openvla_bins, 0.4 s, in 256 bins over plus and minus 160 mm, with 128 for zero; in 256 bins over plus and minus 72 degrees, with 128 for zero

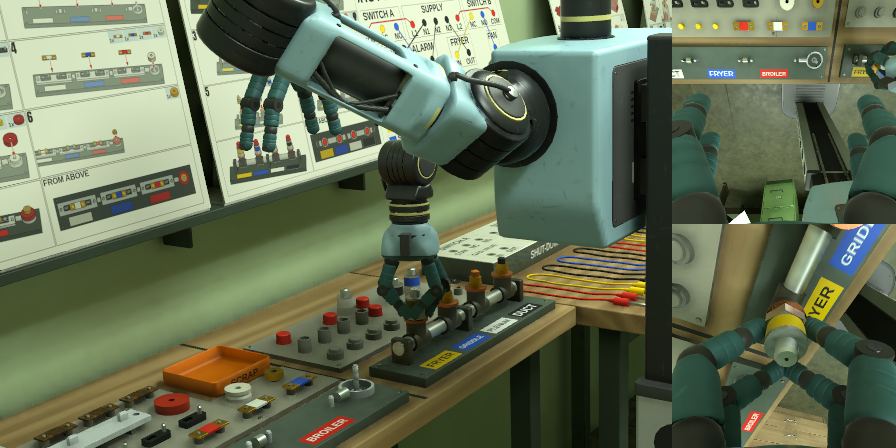R 114 128 1664, 4 99 15, 98 -1 -22, 24, tips 19 -19 130, 19 21 131, -19 5 126, -19 -5 126. L -56 -116 1414, 6 97 23, 60 -22 77, 112, tips 19 66 131, 19 -66 131, -19 -66 131, -19 66 131. Base. Camera 597, -5 -97 -23

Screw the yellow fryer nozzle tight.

121 127 133 132 193 143 20 128 128 128 128 128 128 128 128 128 128 128 128 128 128 128 128 128 128 255 128 128 128 128 128 128 128 128 128 128 128 128 128 128 128
